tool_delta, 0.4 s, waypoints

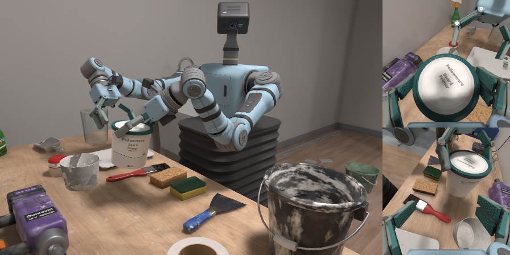R -220 249 890, 50 71 -51, -56 -18 -81, 120. L -170 233 785, -77 60 22, 32 6 95, 115. Camera 435, 0 28 96, 100 -1 0

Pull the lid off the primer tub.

R519505504496506510501 L524550484488511514480
